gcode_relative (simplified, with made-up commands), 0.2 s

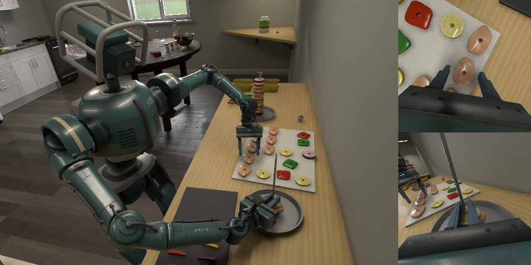R 545 161 65, 16 98 -11, 99 -17 -1, 14. L 338 380 49, 17 -30 -94, -86 -51 0, 65. Base. Camera 764 -464 704, -56 67 -50, 80 60 -9

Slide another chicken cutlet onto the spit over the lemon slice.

T1 G91 G1 X0.0 Y0.0 Z0.0 A0.0 B0.0 C0.0 S14.2
T2 G91 G1 X-0.9 Y0.2 Z0.0
